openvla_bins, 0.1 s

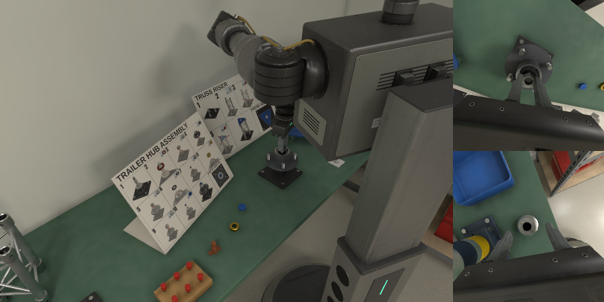R 699 -152 1469, 31 62 72, 56 50 -66, 68. L 211 -20 1203, 4 78 62, -52 55 -66, 23. Base. Camera 885, -4 -78 -62

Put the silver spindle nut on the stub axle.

128 128 128 128 128 128 158 128 128 128 130 162 155 35 128 128 128
